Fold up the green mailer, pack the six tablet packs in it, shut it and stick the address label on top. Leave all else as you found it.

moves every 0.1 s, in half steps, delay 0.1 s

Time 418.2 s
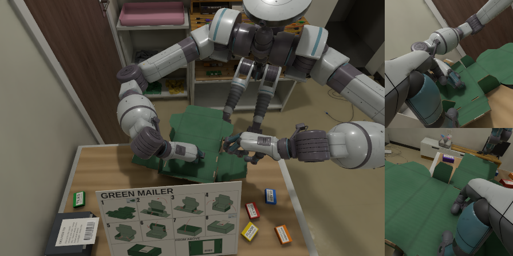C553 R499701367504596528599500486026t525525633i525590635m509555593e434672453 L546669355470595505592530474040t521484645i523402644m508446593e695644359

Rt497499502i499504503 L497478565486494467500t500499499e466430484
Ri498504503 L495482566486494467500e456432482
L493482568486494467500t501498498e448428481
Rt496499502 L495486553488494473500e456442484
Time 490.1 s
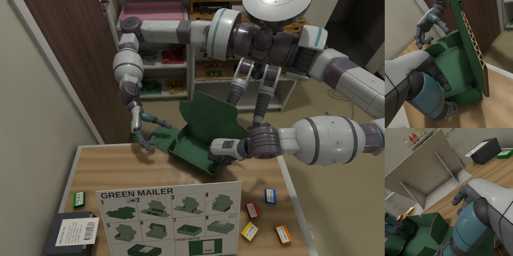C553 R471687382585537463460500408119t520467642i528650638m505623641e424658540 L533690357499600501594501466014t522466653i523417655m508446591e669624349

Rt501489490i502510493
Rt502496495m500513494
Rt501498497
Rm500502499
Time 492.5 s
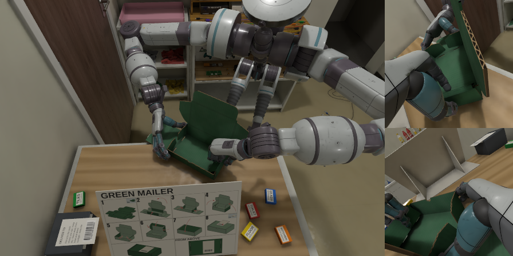C553 R491693382579545458453500412119t521467640i530646643m506647643e423661536 L533690357499600501594501466014t522466653i523417655m508446591e669624349

R496496501t500509506i500495504m500495504
R496496501i500501499m500495503
R497496503t500502502i500498501m500499500
Rt501502500i500491503m500497500
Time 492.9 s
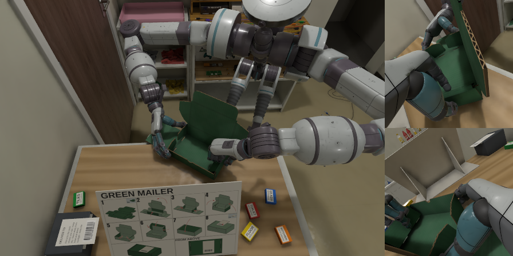C553 R490693382579545458453500412119t521475646i530643645m506641648e423660536 L533690357499600501594501466014t522466653i523417655m508446592e669624349

Rt501513504i500484506m500493501
Rt501518505i500484505m500492501
Rt501518506i500487505m500492503
Rt501520505i499486505m500493504
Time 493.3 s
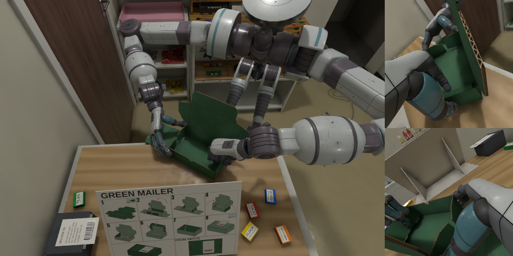C553 R490692382579545458453500412119t521482648i530633649m506635648e423660537 L533690357499600501594501466014t522466653i523417655m508446592e669624349

Ri499486505m500493504
R502500499t500520504i499484506m500490504
Rt499522504i500482506m500489503
Rt499520504i500483506m500490503
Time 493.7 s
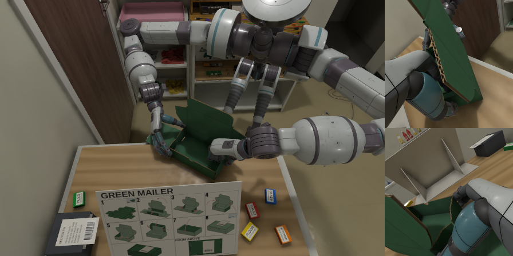C553 R490692382578545458453499412119t521484649i530634651m506633652e423659537 L533690357499600501594501466015t522467654i523417655m508446592e669624349

Rt499516503i500486504m500492502
R506502498t499509501i500490503m500495501 L500500500501504502500t500494498i500504499
R509502498t499505500i500493502m500496501 L502500499501512504500t501487497i502511498m500500497
R509502495t499502500i500495502m500497501 L503502497502518506500t502479494i503518495m500500496
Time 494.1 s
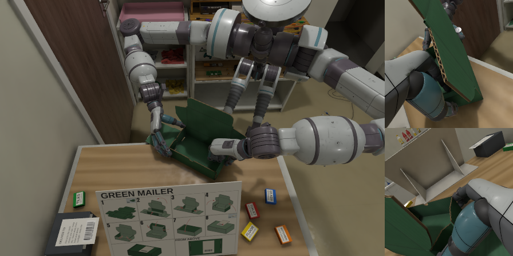C553 R490692382578545457452499412119t521484649i530634651m506634652e423660537 L533690357499600501593502464014t522467653i523418654m508446592e669626349

R507502496 L505500496502522506500t502474492i503520493m500500496
Rt500504501 L505502496504520507500t502472490i503518493m500500496
L505502496505512509500t502473490i502511496m500500496
Rt500503500 L503504497505504509500t501473490i501510497m500500496
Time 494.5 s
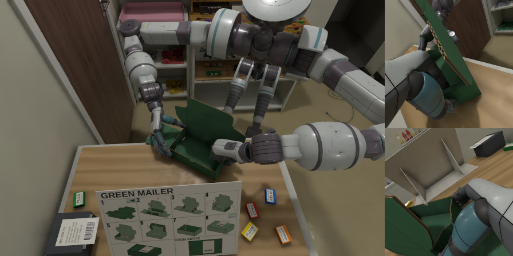C553 R490692382578545457452500412119t520483649i529635651m506634653e423660536 L534691356495600503588506452000t524458651i526434650m509446586e671632349

Ri500494502 L500504497i501511496m500500496
Lt501474490i502514495m500500496
Rt501504501 Lt502476491
Rt501507502i501492503m500495501 L497508500i502514495m500499498
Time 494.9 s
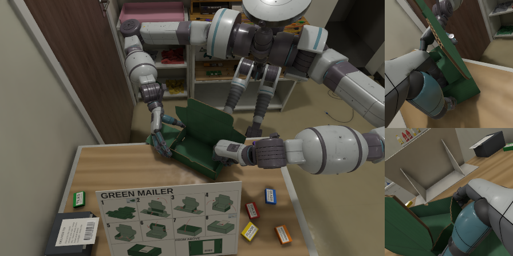C553 R490692382578545457452499412119t520483648i529635651m506634653e423660536 L535691356492600505587510452000t523456651i525432651m509446581e672633349

Rt501509503 L497516500t501479492i502512495m500498498
L497524500t501480493i502510496e493504498
Rt501506501i501492503e499500493 L497532500t501482494i502509497
Rt501503501i501493503m500495501 L497540500t500483494i502511496
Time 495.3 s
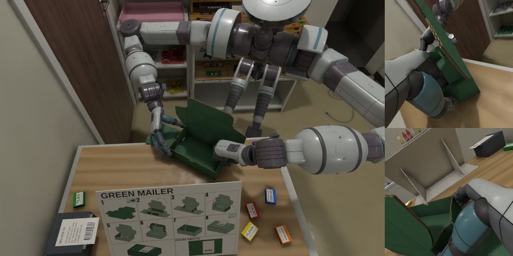C553 R490692382578545457452500412119t521484649i529636650m505635653e423660536 L535691356491600505587510452000t524455651i525432651m509444579e672633349

Rt500501500m500496501 L496546501t501482494i502513495
Rt500500499i500494502 L496544501
Rt500499499m500497501 Lt501481494i502514495
Rt501498499 Lt501479493i502514495
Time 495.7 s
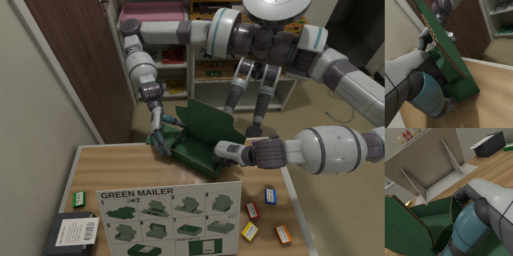C553 R490692382578545457452499412119t521483648i529637650m505635653e423660536 L535692356491600504587510452000t523456651i525433651m509443576e672634349

Rt501502501i501493503m501496501
Rt501508502i501491503m501494501 Lt501479493i502513495
Rt501510503i501490504 Lt501484495i502510496
Rt500507502i501491503 L497536500t500494498i500504498m500500501
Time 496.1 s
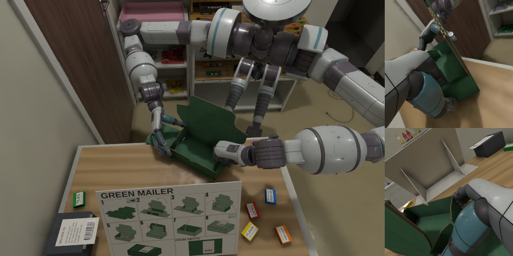C553 R490692382578545457452499412119t521484649i529636650m506635653e423660536 L534692356491600504587510452000t523456651i525433651m509443576e672634349

Rt500504501 L497528500t500501500i500499500
Rt500503500i500493502m500495500 L500520500m500500501
Rt500501500m500496501 L500512500
L498502501502500496500t500499499i500499500
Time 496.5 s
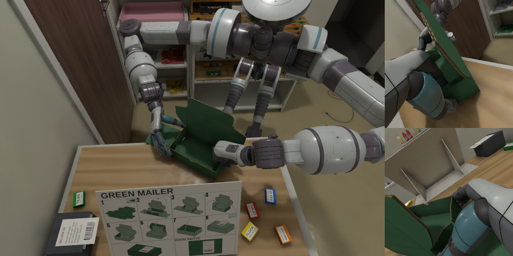C553 R490692382578545457452500412119t521483649i530635651m506634652e423660536 L534693356491600504587509452002t523460652i525432651m509443575e672634349

Rt500505501i501493503m500495501 L496490501499500493500t500501500i499497501m500500503
Rt500508502 L493482504497500490500t500504500i499492501m500502504e479468497
L491478505495500491500t499509500i497484502m500504506e477462498
Rt499506501 L493484504t498509501i497481502m500504508e486474499
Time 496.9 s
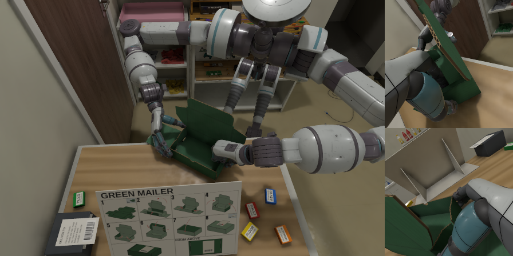C553 R490692381579545457453500412119t522483649i530636651m506634653e423660536 L534691357496600503587505452010t523465652i524426653m509444579e668629348

Rt499504500i500493502m499496500 L497492500t498508501i498489502m500501509e494492499
Rt499501500i500494502 Lt499503501i499497501m500500508e500500500
Rt499500500m499496501 Lt500499500i500502500m500499506
Rt499505501i500494502 Lm500500503
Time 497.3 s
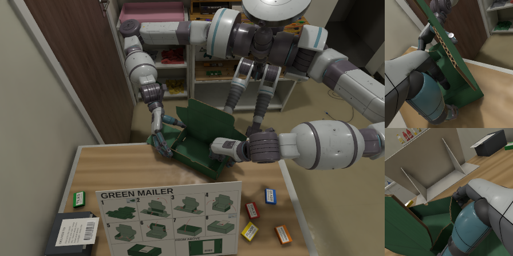C553 R491692381579545458453500412119t521482649i530635651m506634652e423660536 L533689357498600502588503452024t521474653i522412655m509447590e668628348

Rt500508502m500496501 Li500501500m500499502
Rt499507501 Lm500499502
Rt499506501 Lt500499500i500501500
Rt499505501 L502500499500502500500t500495500i501505500
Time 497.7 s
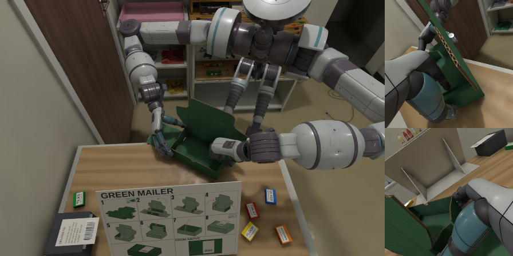C553 R491692382579545458453500412119t522483649i530635651m506634653e423660536 L533689357498600502588503452022t521472653i522413655m509446593e668628348

L504502499500504500500i501506500
Lt500496500
L505504496t500496500i500499500
L505506496t500496500
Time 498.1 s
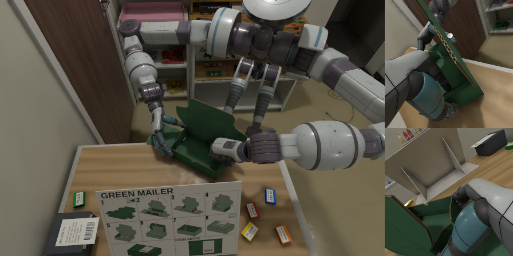C553 R491692382579545458453500412119t522483649i530635651m506634653e423660536 L534689357498600502587503450016t521467653i523417655m509446593e668628348

Rt499504500m499496500 L506508495501500502500t500498499i500506499m500500499
L506510498503500503500t500497499i501509498m500500497
L507510496504500505500t500497499i501509498m500501496
Rt499507502i500493503m500496501 L506508498502500506500i501506499m500500496
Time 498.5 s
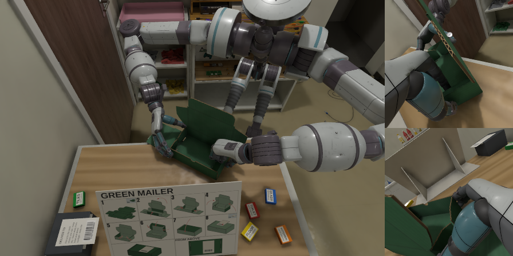C553 R491692382579545458453500412119t522483648i530635651m506634652e423660536 L535691356496600503587505450010t522463652i523420654m509445591e670631348

Rt499511503i500491503m500494501 L505510496m500500496
Rt499512503 L505514496503500503500t500497499i500505499
Rt499510502i499492503m499495501 L505516496t501495499i501506499m500501497
Rt499506501i499493502 L505518496t500494499i501506499m500501497
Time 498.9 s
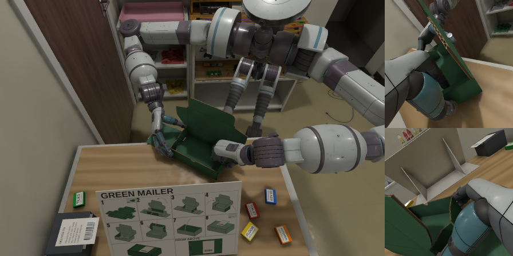C553 R491692382579545458453500412119t522484649i530635651m506634652e423660536 L535691356493600504586508450008t522462652i524423654m509444586e671633349

Rt499503500i500493502m499496501 L504522499t500494499i501506499
Rt499500499i500494502m500496501 L504524499t500493498i501507498m500501498
Rt499500499 L504526499t500492498i501508498m500501498
Rt499503500 L504528499t501491498i501508498m500501498
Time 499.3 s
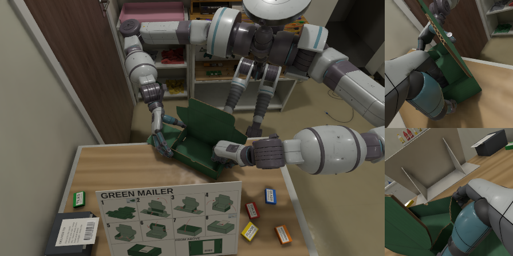C553 R491692382579545458453500412119t522483648i530635651m506634653e423660536 L535692356493600503586508450004t522460652i524428653m509443581e671633349

Rt498507502i499493503m499496501 L504530499
Rt498509503i499492503m499495501 L504530499m500501499
Lm500502500
Rt498507501i499493502m500496500
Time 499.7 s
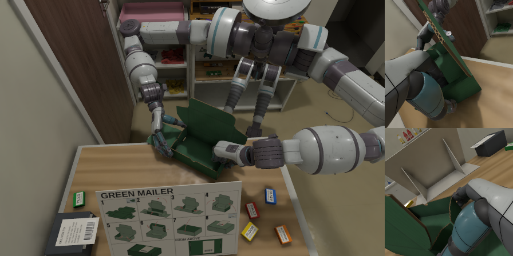C553 R491692382579545458453499412119t522483649i530635651m506634653e423660536 L535693356494600503586507450003t522460652i525432652m509442578e670633348

Rt498503500i500494502m500497500
Rt498500499i500495502
Rt498498499m499497501 L506524498t501485496i501508497
Rt498501500i499494502 L506520498t502483495i502509496
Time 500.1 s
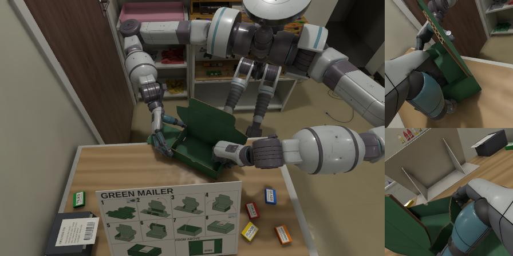C553 R491692382579545458453500412119t522482648i531636651m507634652e423660536 L535693356494600503586506450003t522460652i525432652m509442578e670633348

Rt499504501m499497501 L506516498t502481495i502511496m500503502
Rt499505501m500497500 L506512498t502480494i502510496
L504510499t502480494i502511496
Lt502480493i502512495m500502501
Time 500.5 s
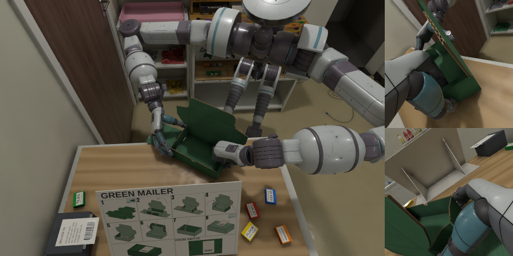C553 R491692382579545458453499412119t522482648i531635651m506634652e423660536 L535692356494600503586506450000t522459652i526435652m509442579e671633348

Rt499505501i499494502 Lt502479493i502513495m500502500
Rt499506502m500496501
Rt499507502
hold
Rt499505501
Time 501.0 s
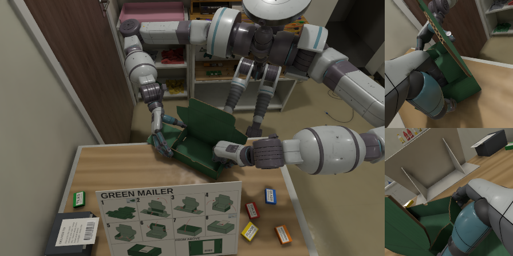C553 R491692382579545458453500412119t521483649i531635651m506634653e423660536 L535692356494600503586507450000t522459652i526435652m509442578e671633349

Rt499502500i499495502m500497501 Lt502483495i502510496
Rt499500499 Lt501494498i501504498m500501500
Rt500499499i499496501m500498500 Lt500501500i499500500m500500501
Li500499500
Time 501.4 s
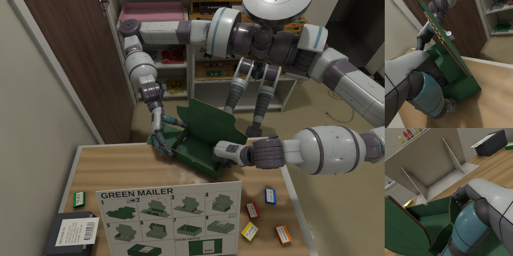C553 R491692382579545458453500412119t521481648i530634651m506633653e423660536 L535692356494600503586507450002t522460652i526434652m509442578e671633349

Rt500503501i499496501m500498500 Li500499500m500500501
Rt500508502i499495502m500497500 Lt500501500i500499500
Rt500513503i499492503m500496501 Lt500502500i499497500m500501502
Rt500511503m500495501 Lt500506500i498491501m500501503
